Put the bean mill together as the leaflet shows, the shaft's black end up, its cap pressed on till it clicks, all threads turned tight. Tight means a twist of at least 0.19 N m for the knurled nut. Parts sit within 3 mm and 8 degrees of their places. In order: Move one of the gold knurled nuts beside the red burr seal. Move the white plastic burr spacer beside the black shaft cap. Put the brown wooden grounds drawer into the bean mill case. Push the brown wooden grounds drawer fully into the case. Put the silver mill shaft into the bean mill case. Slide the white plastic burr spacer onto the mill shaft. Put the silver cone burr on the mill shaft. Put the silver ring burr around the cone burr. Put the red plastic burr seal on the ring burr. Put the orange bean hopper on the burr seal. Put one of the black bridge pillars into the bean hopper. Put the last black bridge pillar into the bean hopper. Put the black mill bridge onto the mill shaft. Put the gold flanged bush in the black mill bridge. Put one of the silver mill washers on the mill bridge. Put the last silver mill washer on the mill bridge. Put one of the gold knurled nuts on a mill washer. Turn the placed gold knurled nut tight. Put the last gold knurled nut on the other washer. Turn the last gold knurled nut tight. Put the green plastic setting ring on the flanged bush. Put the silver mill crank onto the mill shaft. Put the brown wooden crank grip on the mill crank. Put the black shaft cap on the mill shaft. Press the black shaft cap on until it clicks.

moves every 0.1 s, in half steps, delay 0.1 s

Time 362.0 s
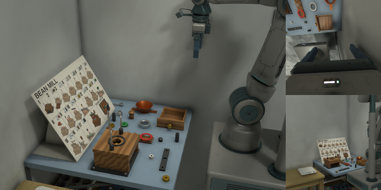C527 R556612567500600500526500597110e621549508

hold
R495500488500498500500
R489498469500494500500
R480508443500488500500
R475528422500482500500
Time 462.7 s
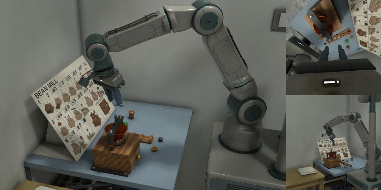C527 R475639506524594523429501570033e545559499

R502574575508534493503
R502582570505532493500e454530511
R503588561505532493500
R500592552505532493500
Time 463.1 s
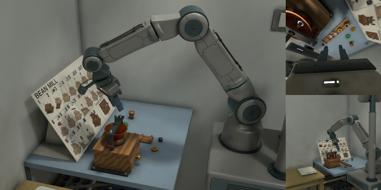C527 R476656521535591520449501586036e535566502

R501594544505530493500
R502596536503528495500
R501588523503526495500
R502570511502522496500
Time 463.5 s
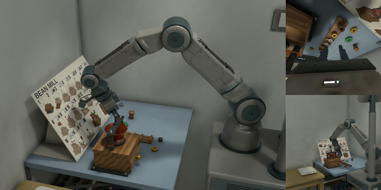C527 R476676528544589514468501595036e524577506

R501546504500514497500
R501518502
hold
hold
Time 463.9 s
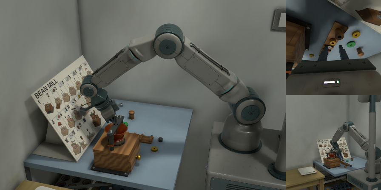C527 R476682529546588511474501597036e520580507

hold
R500510500
R499520498
R499522498
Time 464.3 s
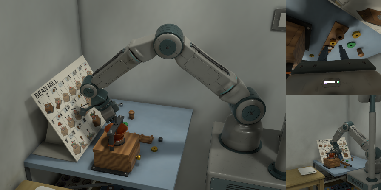C527 R476684529546588511474501597036e520581507

R500516500
R501508502
hold
R500500500
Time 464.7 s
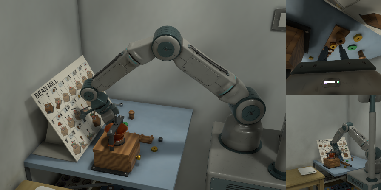C527 R476686529545588511474501597036e519582507

hold
R500500500500500500464
hold
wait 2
R500494500
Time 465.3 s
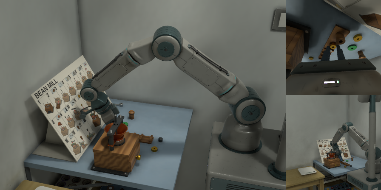C527 R476686529546588511474501597021e519582507

R500466497
R499434493
R499408480
R498398467
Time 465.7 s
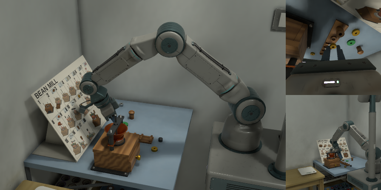C527 R476674527545589511474501597021e524577506

R498398454
R497402444
R495408436
R495414427
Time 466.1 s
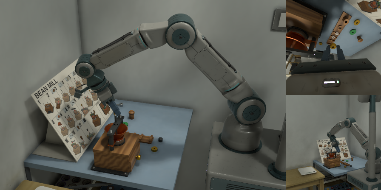C527 R475650513545588512474501597021e531570502

R495422417
R494430413
R494444410
R494458413
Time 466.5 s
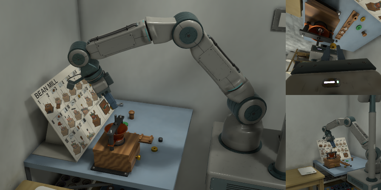C527 R473637497545588512474501597021e533568495

R495486433
R497510460
R498514483
hold
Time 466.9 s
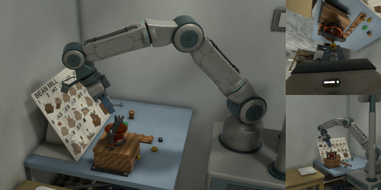C527 R473637487546588512474501597021e532570492

R500500500
hold
R501500502
R514500507
R525500510
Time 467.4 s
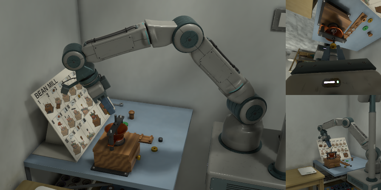C527 R474637487546588511474501597021e533569492

R523500512
R514502507
R505506503
R503508500
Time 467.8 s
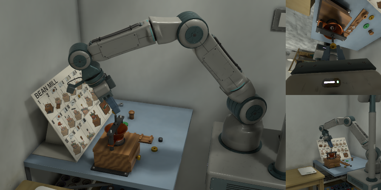C527 R477638489545588511474501597021e536566493

R500508500
R500510500
hold
hold
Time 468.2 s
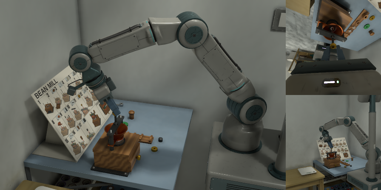C527 R477639489546588511474501597021e535567493

hold
R500516500
R500532500
R500538500
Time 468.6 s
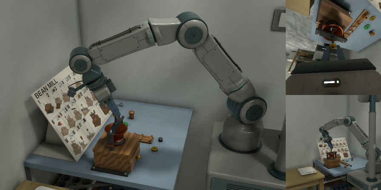C527 R477643489546588511474501597021e535567492

R500534500
R500526500
R500518500
R500512500
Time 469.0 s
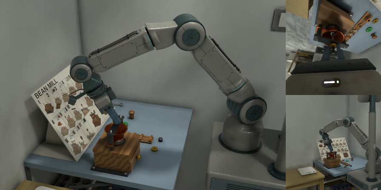C527 R477649489546588511474501597021e533569492

R500510500
R500510500e499504493
hold
hold
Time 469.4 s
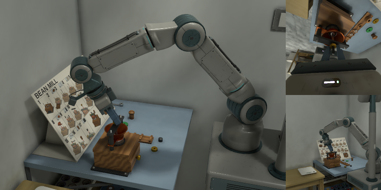C527 R477649489546588512474501597021e533569491

hold
R500490500
R500470500
R500454500
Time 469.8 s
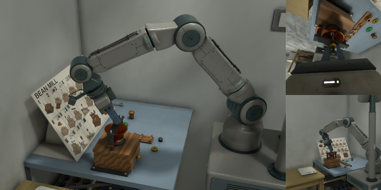C527 R477646489546588511474501597021e534568492

R500454500
R493462498
R486470496
R479484494
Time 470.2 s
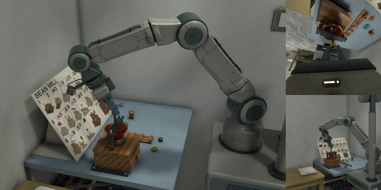C527 R475637488545588511474501597021e534568492

R475496493
R483500496
hold
hold
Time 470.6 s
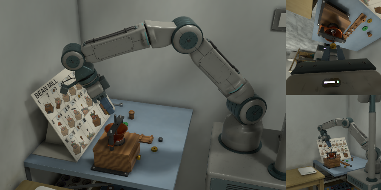C527 R472637487545588511474501597021e532570491

hold
R514502504
R525500507
R525500507
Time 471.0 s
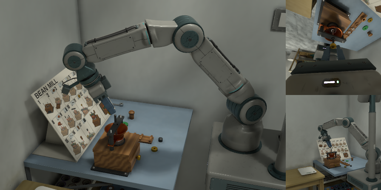C527 R475637488545588511474501597021e534568492

R515502505
R504506502
R501508502
R500510500
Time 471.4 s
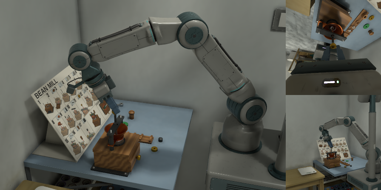C527 R477639489546588511474501597021e535567492

R500510500
hold
hold
hold
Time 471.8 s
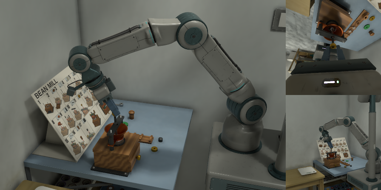C527 R477640489546588511474501597021e535567492

R503516500
R503532500498500501500
R503538500
R500532500
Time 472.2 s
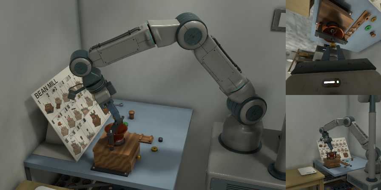C527 R477645489545589511474501597021e534568492

R500524500
R500516500
R501512502
R500510500
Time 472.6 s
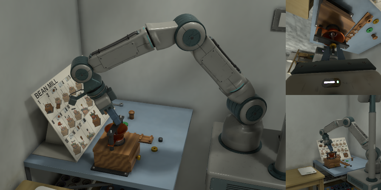C527 R477649489545589511474501597021e534569492

hold
hold
hold
R500500500500500500510
R500500500500500500509
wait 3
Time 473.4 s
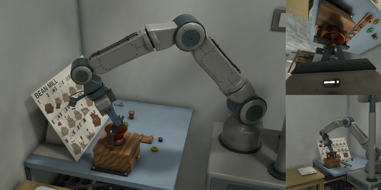C527 R477650488545589511474501597030e533569492

hold
R501486502
R501458502
R501438507498502504500
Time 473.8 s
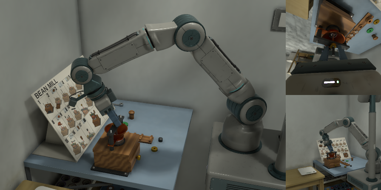C527 R477648489545589511474501597030e534568492

R500432516498506513500
R504450536496508520500
R511486562494508524500
R513522579494508524500
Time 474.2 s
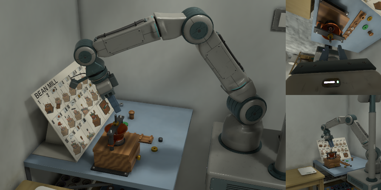C527 R478636494536593507478501598030e544560497

R512544582496508522500
R511558577497508521500
R512566575499508520500
R511572567499506517500
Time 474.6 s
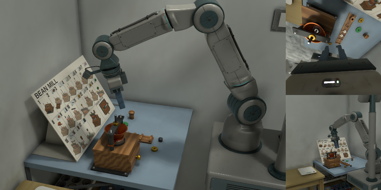C527 R481647511520598502484501599030e551556503

R508578562499506517500
R507584554497508518500
R505588546499508520500
R502588530499506517500
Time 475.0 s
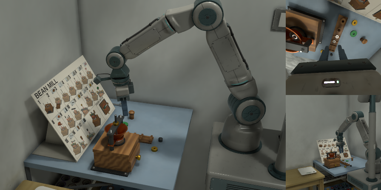C527 R483664524507600500489501599030e549557508

R500586513499504511500e466520503
R498574504
R500554500
R501530502501500502500
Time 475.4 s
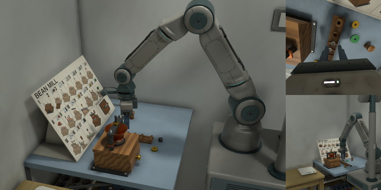C527 R483682527501600500492501600030e542561509

R500512500
hold
hold
hold
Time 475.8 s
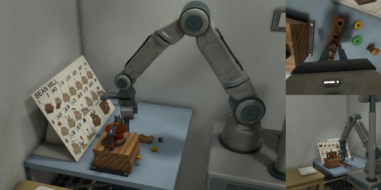C527 R483684527500600500492500600030e541562508

R500508500
R502518499
R503520500
R500514500
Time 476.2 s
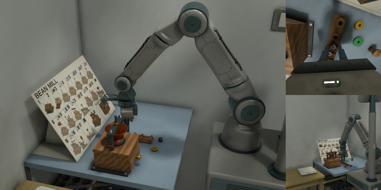C527 R483687526500600500492500600030e540563509

hold
R500502500
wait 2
R500500500499500498470
hold
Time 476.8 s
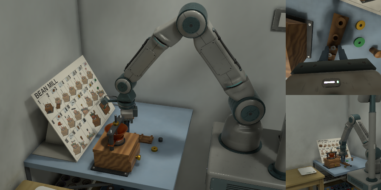C527 R483687526500600500492500600020e539563509

hold
hold
R500480500
R500442497
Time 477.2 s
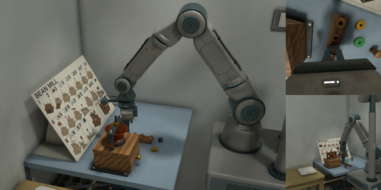C527 R483686526501600499492501600017e540563509

R499410493498498501500
R500396487
R497394479500498500500
R495394470
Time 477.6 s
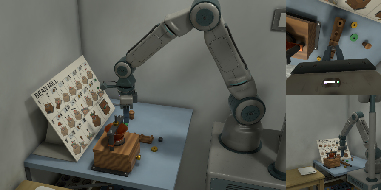C527 R482662523500600499490501600017e552555507

R493400456
R491408444500498500500
R488430428500496500500
R488458415499496498500
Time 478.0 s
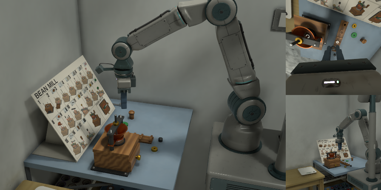C527 R480645509500600499488501599017e561552504

R490490427
R493518456500498500500
R497526481
R498516494500498500500
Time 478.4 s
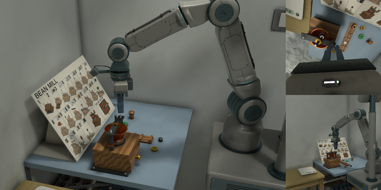C527 R479647501500600499487501599017e559552501

R499502498
hold
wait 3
R502504499
R502508499
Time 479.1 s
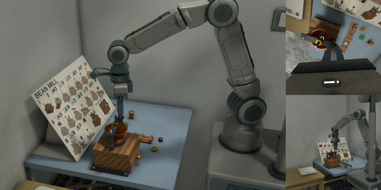C527 R479647501500600499487501599017e559552501

R502510499
R501510502
R501508502
R500508500
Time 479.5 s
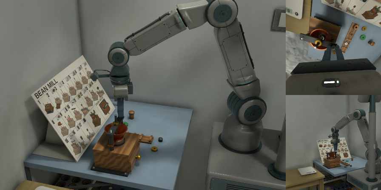C527 R479649501500600499487501599017e558553501

R500510500
R500510500
hold
hold
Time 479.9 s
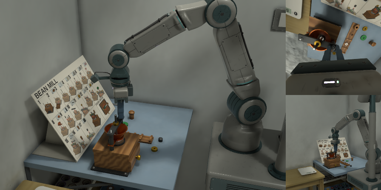C527 R479651501500600499487501599017e558553501

R500500500
hold
R500500500500500500510
R500500500500500500509
hold
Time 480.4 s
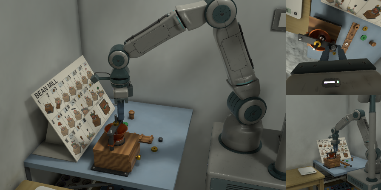C527 R479651501500600500487501599026e558553501

hold
R501496502
R504474507
R507454515500502500500
R516464534500504500500
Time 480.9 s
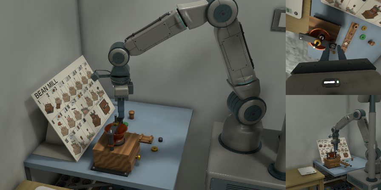C527 R480646502500600500487501599026e560552501

R525494553500504500504
R530530562
R530556562500502500500
R527574556
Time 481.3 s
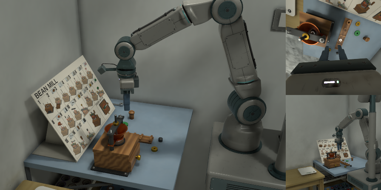C527 R486651514500600499489501599030e563551505

R523582548500504500500
R519586537
R512590526501502502503
R506588513
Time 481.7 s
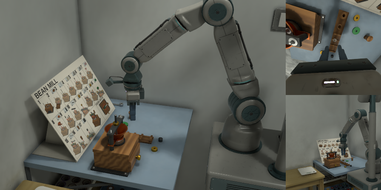C527 R490669522500600499491501600033e555554507

R503580503
R500560500
R498540501
R500518500
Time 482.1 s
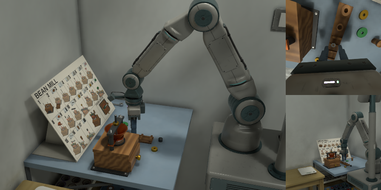C527 R490683523500600500491500600033e547558508

hold
R500500500
hold
hold
R500508500
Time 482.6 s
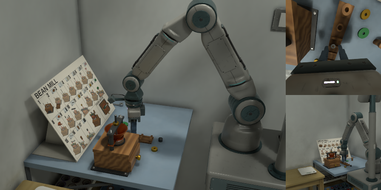C527 R490684523500600500491500600033e546559508

R502518499500502497500
R502520499e483510493
R500514500e488506495
R501508502e493502498
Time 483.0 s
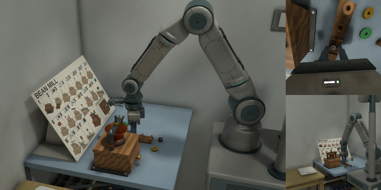C527 R490687523501600500492500600033e543560508

hold
hold
R501502502500500500468
hold
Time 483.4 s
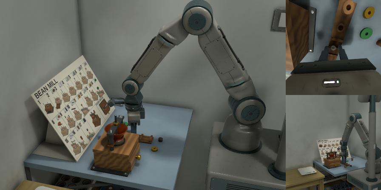C527 R490687523501600500492500600027e543560507

hold
R500502500
R500496500
R500470500
R500438500
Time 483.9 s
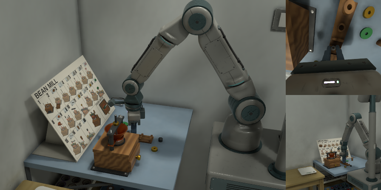C527 R490685523501600500492500600017e545559507

R500410500
R499398498500498500500
R495396485500496500500
R491400471500494500500
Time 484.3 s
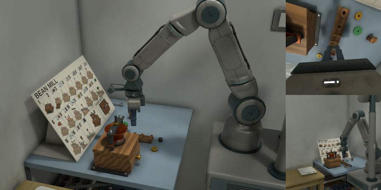C527 R490667522500600500491500600017e558552506

R484408453499492498500
R477416440499494498500
R474426427500494500500
R470434420500492500500
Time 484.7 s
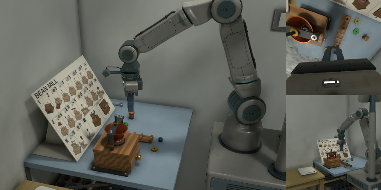C527 R486648512501600500487500599017e565550503

R468442414500492500500
R467454410500494500500
R466470405500494500500
R464488404499492498500
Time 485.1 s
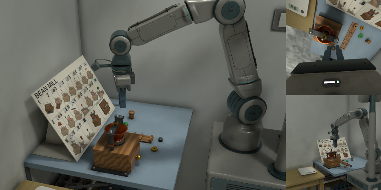C527 R479636493500600500481500598017e562551499

R468522417498490501500
R475550434498492501500
R487560461500494500500
R493552482500496500500
